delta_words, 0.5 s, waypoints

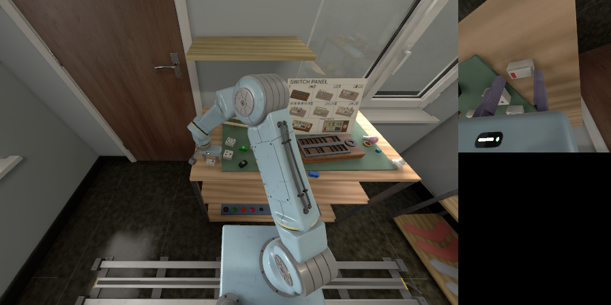R -114 598 461, 0 100 0, -98 0 21, 51. Base. Camera 637, 0 77 64, 100 0 0

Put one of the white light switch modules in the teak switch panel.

R right 1 down 12 near 1 tipaway 0 close 41 B500500500
